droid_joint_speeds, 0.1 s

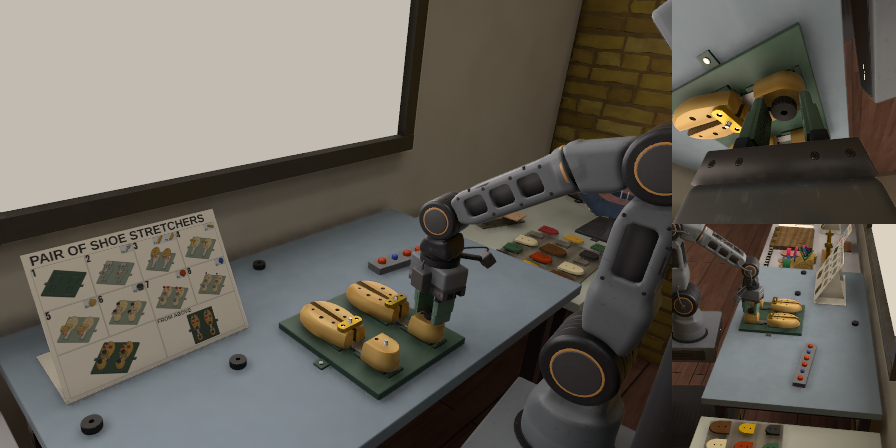R joints 0 -12 137 0 55 110, 327 -1 77, 0 0 -100, -94 34 0, 37. Torso joints 327. Base. Camera -50 773 600, 57 -72 -40, -77 -64 5

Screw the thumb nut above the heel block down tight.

[0.00, 0.00, 0.00, 0.00, 0.00, -2.12, 0.60, 0.000, 0.000, 0.000, 0.00]
